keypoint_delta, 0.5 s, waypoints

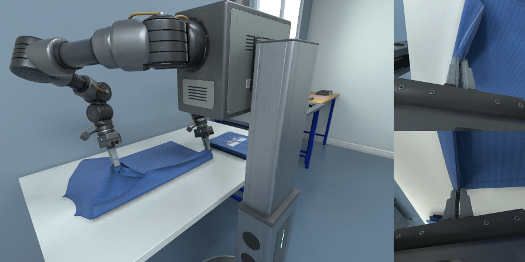R 59 465 1050, 25 94 -25, -67 35 66, 5. L -324 380 714, 27 93 -26, -66 38 65, 5. Base. Camera 531, 0 33 95, 100 1 0

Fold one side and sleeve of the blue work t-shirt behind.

R477513523516487484512495488 L453528546497502503503499497
